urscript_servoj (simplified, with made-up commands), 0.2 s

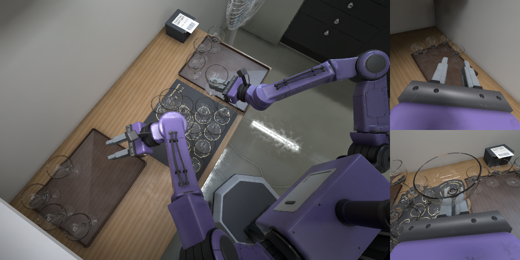R joints 118 36 60 112 19 53 80, 624 -50 167, 86 29 -42, 32 -95 0, 10. L joints 148 23 23 96 48 97 85, 604 396 258, 39 83 -41, 91 -42 0, 36. Torso joints 699. Base. Camera 353 324 910, 21 -24 -95, -63 -77 6
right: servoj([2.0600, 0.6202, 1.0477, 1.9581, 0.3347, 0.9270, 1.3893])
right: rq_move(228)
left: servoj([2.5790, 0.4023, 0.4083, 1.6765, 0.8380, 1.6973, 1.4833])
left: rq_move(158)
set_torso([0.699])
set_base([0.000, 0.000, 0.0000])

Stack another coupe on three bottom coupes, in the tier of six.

right: servoj([2.0687, 0.5793, 1.0779, 1.9688, 0.3690, 0.9034, 1.3756])
right: rq_move(255)
left: servoj([2.5166, 0.5177, 0.3507, 1.6325, 0.7551, 1.5023, 1.5226])
set_base([0.000, 0.000, -0.0004])
